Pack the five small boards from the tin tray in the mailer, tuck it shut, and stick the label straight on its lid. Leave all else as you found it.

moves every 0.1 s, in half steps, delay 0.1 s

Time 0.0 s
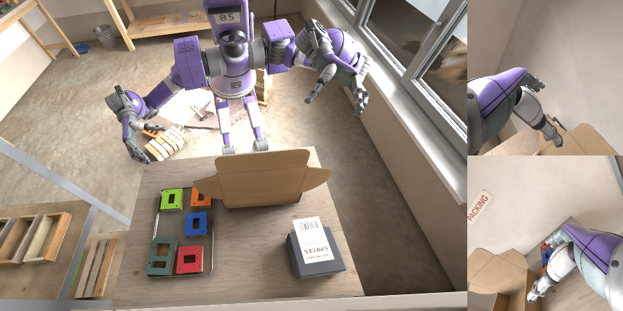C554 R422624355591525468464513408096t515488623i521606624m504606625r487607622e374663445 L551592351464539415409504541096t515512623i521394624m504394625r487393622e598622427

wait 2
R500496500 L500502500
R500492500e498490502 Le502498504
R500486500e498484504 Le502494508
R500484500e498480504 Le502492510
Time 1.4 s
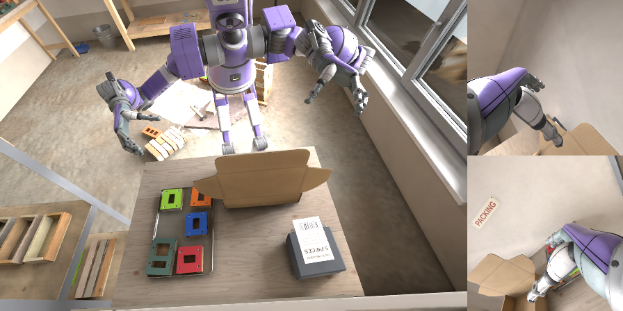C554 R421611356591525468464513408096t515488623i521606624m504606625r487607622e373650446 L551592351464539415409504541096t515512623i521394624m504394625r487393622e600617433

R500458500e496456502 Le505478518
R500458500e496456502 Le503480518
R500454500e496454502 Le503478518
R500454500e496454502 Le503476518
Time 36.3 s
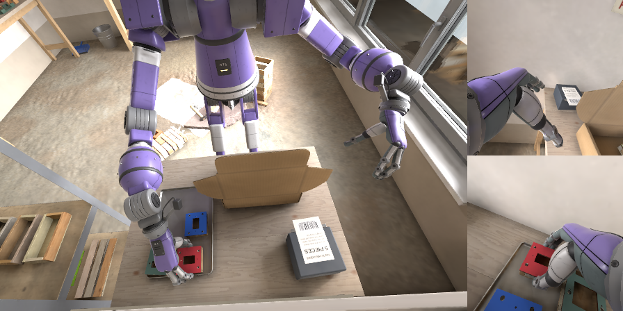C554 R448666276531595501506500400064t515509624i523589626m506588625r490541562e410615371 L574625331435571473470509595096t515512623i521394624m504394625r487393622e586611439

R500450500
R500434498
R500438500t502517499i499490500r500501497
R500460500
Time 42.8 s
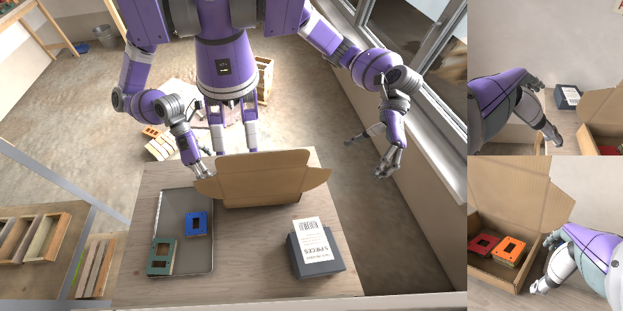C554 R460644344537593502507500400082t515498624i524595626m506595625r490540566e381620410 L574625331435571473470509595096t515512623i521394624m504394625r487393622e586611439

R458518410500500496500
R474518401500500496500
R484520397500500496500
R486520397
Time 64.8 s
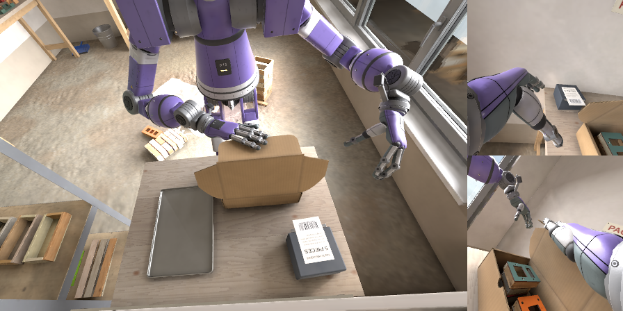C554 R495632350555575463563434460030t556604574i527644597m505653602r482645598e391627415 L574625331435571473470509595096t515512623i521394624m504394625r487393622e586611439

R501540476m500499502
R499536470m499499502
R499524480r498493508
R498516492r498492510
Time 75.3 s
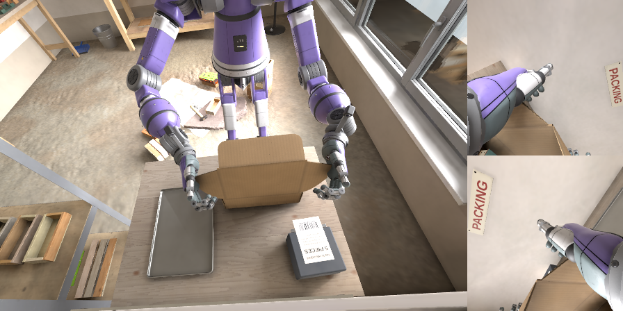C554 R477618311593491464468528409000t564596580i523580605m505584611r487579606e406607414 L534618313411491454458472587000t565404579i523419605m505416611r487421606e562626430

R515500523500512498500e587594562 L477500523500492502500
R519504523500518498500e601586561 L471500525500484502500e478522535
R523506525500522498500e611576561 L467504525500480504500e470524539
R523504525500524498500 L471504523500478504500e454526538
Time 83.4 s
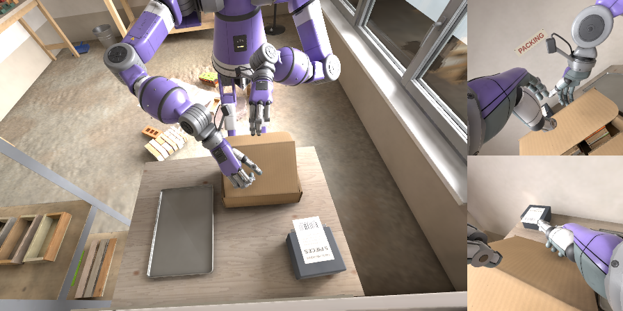C554 R497639337556580522516515403000t565596580i523580605m505584611r487579606e409580397 L504617357494584445509555583049t515485624i523421626m506421625r490459566e572623431

R504506496 L500548492
R508510490 L500544492e509504514
R521520471 L500532494
R536532448502502498500 L502518496
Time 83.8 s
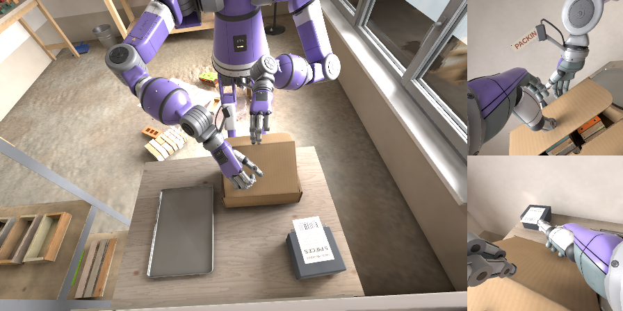C554 R498640336556580522517515403000t565596580i523580605m505584611r487578606e410581396 L504626356494584445509555583049t515485624i523421626m506421625r490459566e573625435

R537542436 L502508498
R527548439 L502506498
R516546465 L500506498t499501500
R506538494 L500508498
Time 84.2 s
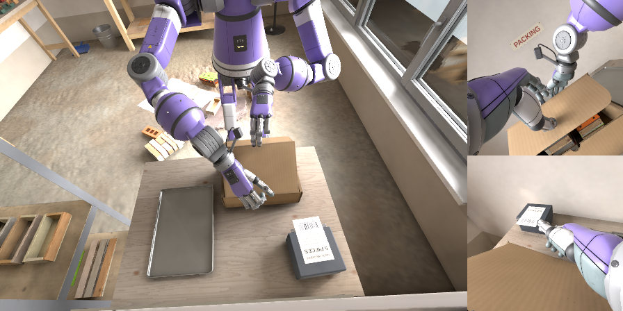C554 R505649324556579523516517403000t565596580i523580605m505584611r487579606e425587392 L504628356494584446509555583048t516485624i523421626m506421625r490459566e573625435

R500520508 L500514496
R498508510 L500522492
L499524484502500500500
L499522476
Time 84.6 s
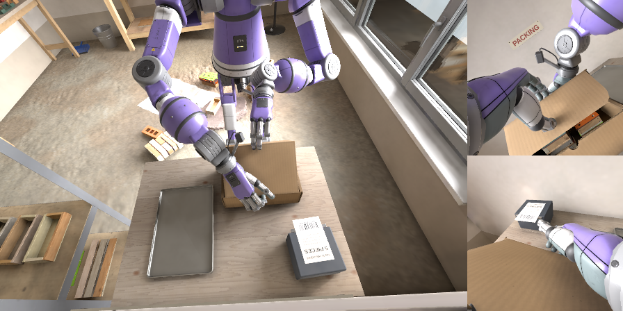C554 R505653325557579522516516403000t565596580i523580605m505584611r487579606e427590393 L504630355494584446509555583048t515485624i523421626m506421625r490459566e573625436

L501516470504500500500
L501512468504500500500
L501508476504500500500
Rr500499499 Lt500499501
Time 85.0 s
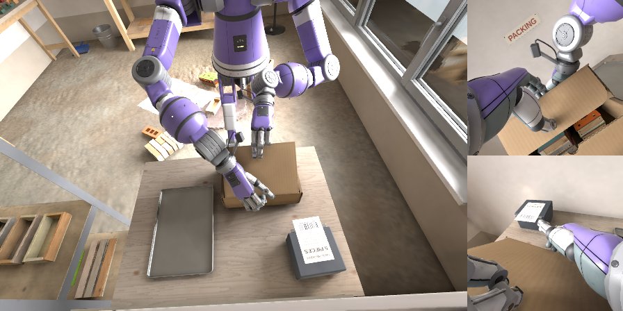C554 R505653325557579522516516403000t565596580i523580605m505584611r487579606e427590393 L504634349494585448509552585051t515487624i523421626m506421625r490459566e572625434

L500502496
hold
Lt501498500
Rr501498500
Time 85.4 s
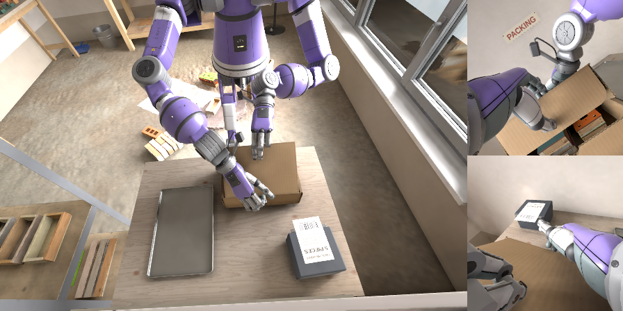C554 R505653325557579522516516403000t565596580i523580605m505584611r486579606e427590393 L504634348494586449509551586051t514487625i523421626m506421625r490459566e572624433

L500512502496500500500t501497500
L502526508492502500500
L501536512488500501500t501497500
L502536510484500501500e507514534
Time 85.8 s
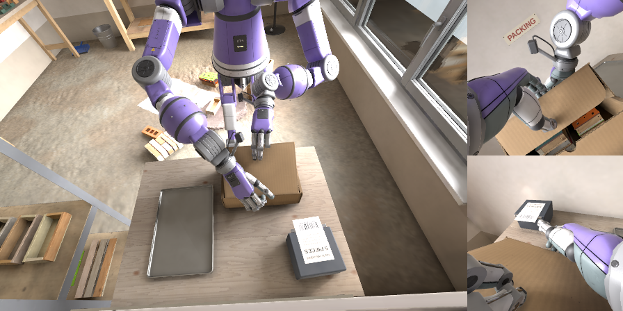C554 R505653325557579522516516403000t565596580i523580605m505584611r487579606e427590393 L504637349494584446509554584050t515486625i523421626m506421625r490460565e572625435

L501532514486500501500t501497499e507510532
Rr500497499 L501522518t501496499r501500501
L501514520506500500500r501501501
Rr499497499 L499508522518500499500
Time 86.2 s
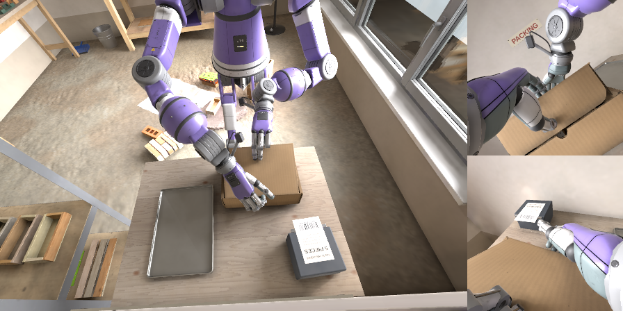C554 R505653325557579522516516403000t565596580i523580605m505584611r487579606e427589393 L505642353494580441509560580050t515485624i523420626m506420625r490459566e573627441

R500496494 L499512518520500499500i500500499m500501500
R501492486 L499524516518500499500t500495500i500504499m500504499r499500499
R503484482r500501501 L499534512512500499500t500494500m500505499r499500498
R503474488 L500538510t499503500i500503500m500503499r500500499
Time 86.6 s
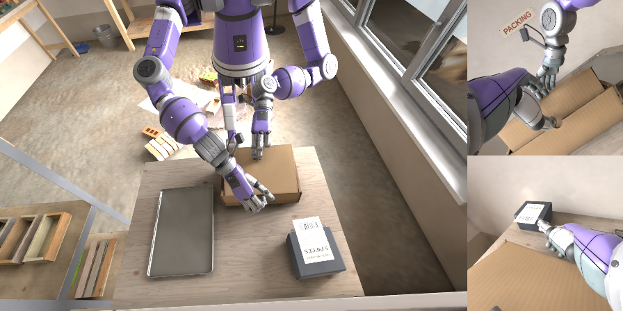C554 R505652324557579522516516403000t565596580i523580605m505584611r486576605e428589393 L505645356495587450509550586049t516482624i524418625m507418626r490460566e573627441

R500466492r500502500 L500540510m500503500r500500501
R500464496 L500538508i500502500
R500472498 L498530504498502500500m500504500
L500514502
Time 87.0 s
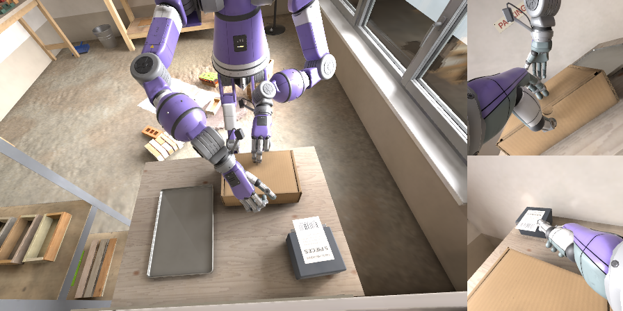C554 R505645322557579522516516403000t565596580i523580605m505584611r486578605e427587392 L504653358495588452509548587050t515485624i524421625m507419626r490460566e572629444

L500504502500500500500m500505499e504498496
Li500499500
Lm499505499
Lt500499500i500501500
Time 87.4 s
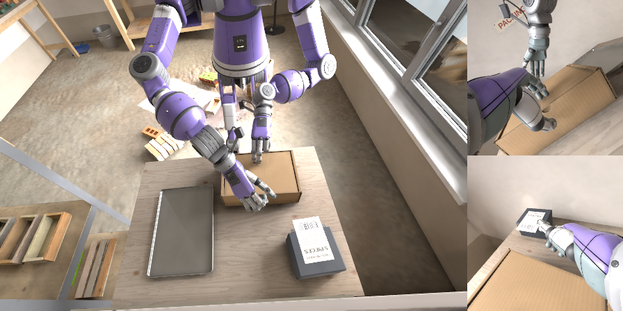C554 R505644322557579522516516403000t565596580i523580605m505584611r486579605e427586391 L504654358495587451509549587049t515485624i524422625m507420625r490460566e573629444

R494496508500502500500e486488499 L506482502t500493500i500507500m500507500
R483492517500504498500 L512454505500500502500t500489500i500511500m500512500
R477488523500504498500 L532434495496500504500t500499500i500501500m500501500
R477490525502504498500 L555434484494498504500t501490499i500504500m500504499r500499498
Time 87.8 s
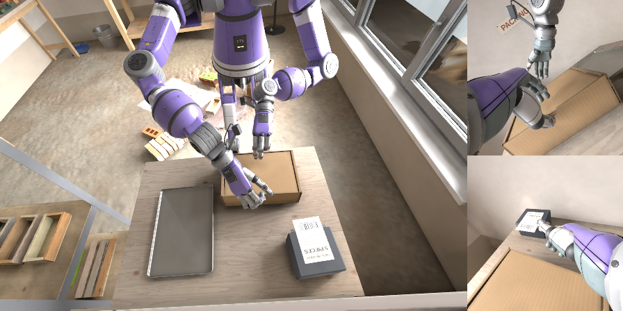C554 R504643323557579521514516402000t565596580i523580605m505584611r486579605e424584392 L505650359494587451509549587037t515479624i524428625m506427625r490460566e574628444

R479490523502504498500 L571438469492498506500t500499500m500503500r500499500
R479490523502504498500 L576446459490498508500t500498500e558460495
R477490525502504498500 L574456447488496507500t500499500m500501500r500500501e550462494
R477490525502504498500 L569468435488496507500t501485497i499507499m500506498r500500498e536468492
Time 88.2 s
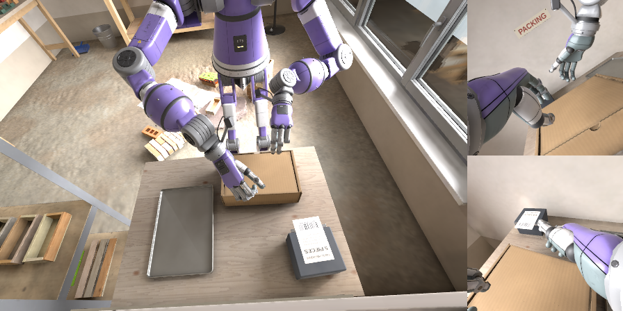C554 R499641329559578520511517402000t565596580i523580605m505584611r486579605e415582394 L521636351491583445505555583029t515475624i524431625m506431625r490459566e585621443

R477490525502504498500 L561482427488496509500t500499500i500501500m500501500r500501500e519480489
R477490525502504498500 L558492416486496509500t500495499i500503499m500504499r500500499e505490486
R477490523502504498500 L548506412486496509500t499507502i501498501m500498501r500500501e487502481
R477488523 L538514410486496509500e471510475
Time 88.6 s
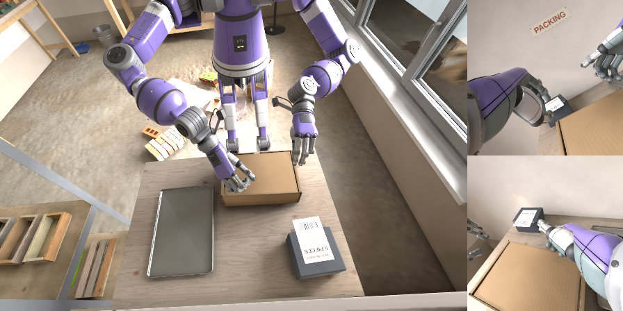C554 R494639334561577519508517402000t565596580i523580605m505584611r486579605e408581398 L532632337488578439500562579020t516469623i523434625m506434624r490460565e590616441

R477490525502502498500 L524530411488496509500i500498501m500498501
R477490525502504498500 L512542408488496507500
R479492525502504498500 L500552414488498507500
R479490523502504498500 L492558418490498506500
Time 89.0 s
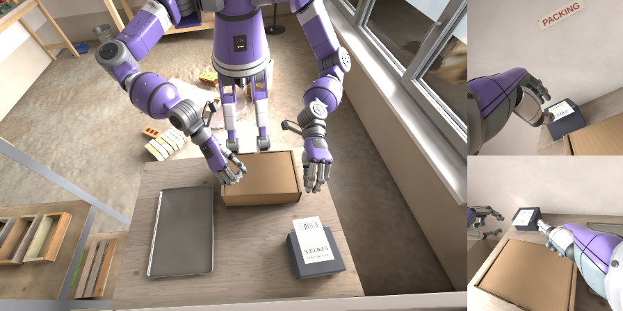C554 R489636339562576518506518402000t565596580i523580605m505584611r486579605e401579402 L538638315484570430493569572026t515474625i524433626m506432625r490460566e581620434

R483492517 L488546445494498504500
L491524478
hold
L500502502
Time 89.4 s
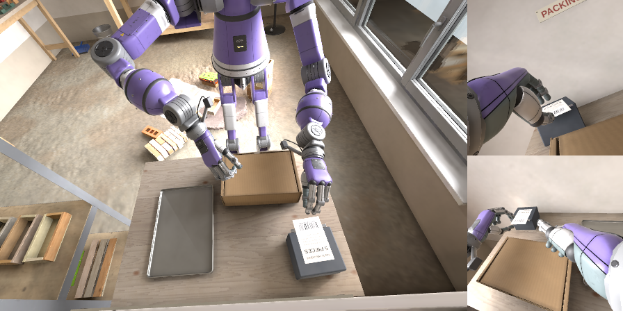C554 R486635342563575517504519402000t565596580i523580605m505584611r486579605e397579405 L537645306483567428491572569026t515474625i524433626m506432625r490460566e565625428

hold
hold
L498500500
R500500498 L498502500
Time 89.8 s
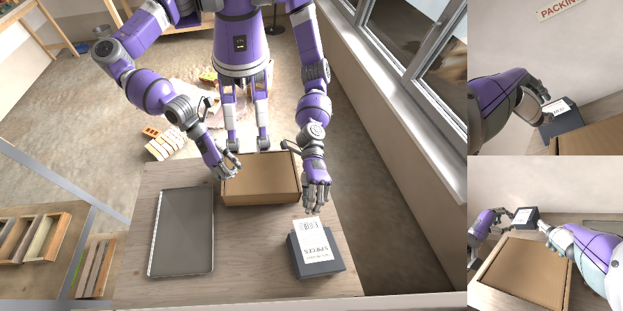C554 R486635342563575518504519402000t565596580i523580605m505584611r486579605e397579405 L537646306483567428491572569026t515474625i524433626m506432625r490460566e564625429

hold
hold
hold
L497512484
L495524470
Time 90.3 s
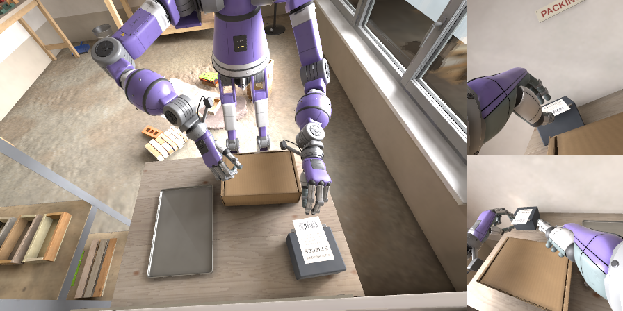C554 R486635342563575518504519402000t565596580i523580605m505584611r486579605e397579404 L537646306483567428491572569026t515474625i524433626m506432625r490460566e564625429

L492530462
L492528466
L491522482
hold
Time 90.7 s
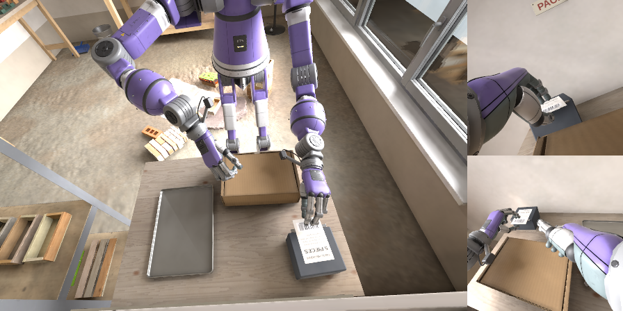C554 R486635342563575518504519402000t565596580i523580605m505584611r486579605e397579404 L536650300483567428491572569026t515474625i524433626m506432625r490460566e551624423

hold
Lt500496500i500504500m500502500
Lt500494500i500506500m500505500
Lt500494500i500506500
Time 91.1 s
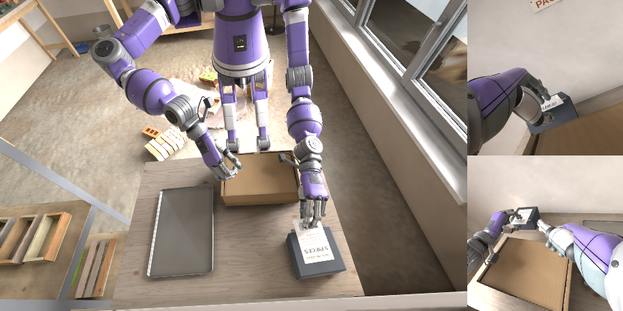C554 R486635342563575518504519402000t565596580i523580605m505584611r486579605e397579404 L535652299483567428491572569025t515473625i524433626m506433625r490460566e547624422

Lt500495500i500506500m500505500
Lt500495500i500506500m500505500
Lt500495500i500506500m500505500
Lt500495500i500507500m500505500
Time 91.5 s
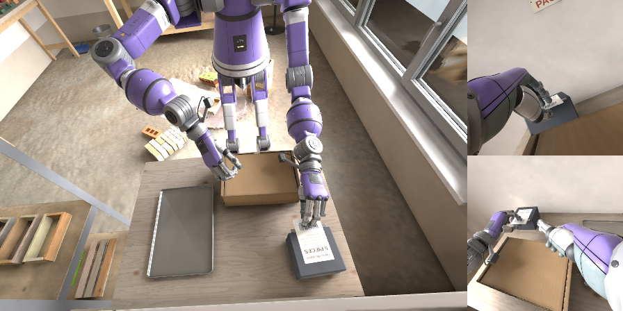C554 R486635342563575518504519402000t565596580i523580605m505584611r486579605e397579404 L535652299483567428491572569011t515466625i524441626m506439625r490460566e547624422

Lt500494500i500506500m500501500
Lt500497499i500504499m500501499
Lt501493497i499504498m500504498r500500499
L500498496t501491497i498504498m500505498r500500497
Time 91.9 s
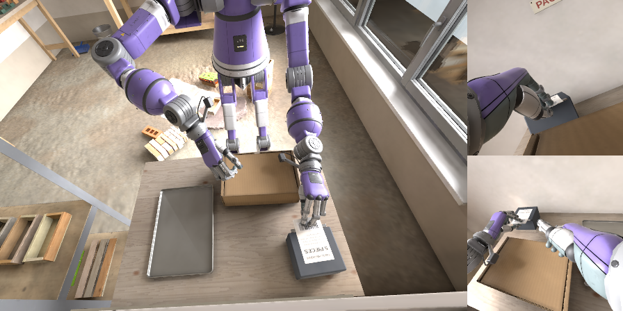C554 R486635342563575517504519402000t565596580i523580605m505584611r486579605e397579404 L535652299483567428491572569006t515464626i524446627m506441626r490460566e548624422

L500482500t501490497i499502498
L500466502m500502499r500500497
R500500500 L500454508500500500500i500502498m500501499r500499497e580484500
L497446516t501493497i500502498m500501499e586478500
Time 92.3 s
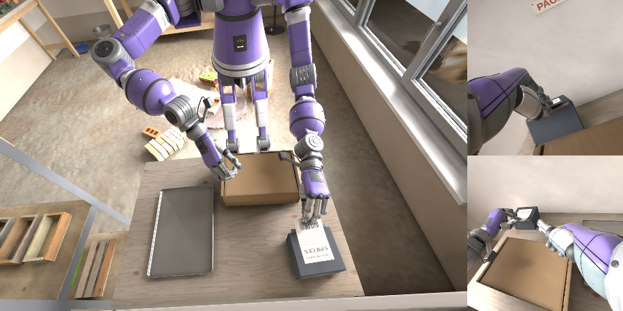C554 R486635342563575518504519402000t565596580i523580605m505584611r486579605e397579404 L535649298484567427491572569000t515460624i523449626m506445624r490460563e553623422

L497436522t501492497i500501498m499503498r500499497
L495428528t501490497i499503499m499505499
L495424532t501489497i499505498m500506499r500499497
L495426532i498507497m500506498
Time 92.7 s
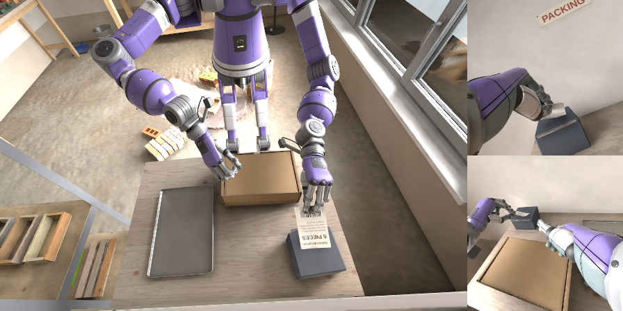C554 R486635342563575518505519402000t565596580i523580605m505584611r486579605e397579405 L535636303484567427491572568000t515459623i524449626m506445624r490458559e570619423

L497456520t501489496i498509496r500499498
L500482506t501491497i498507497
Lt500493498i499506498m500504498r500499499
hold
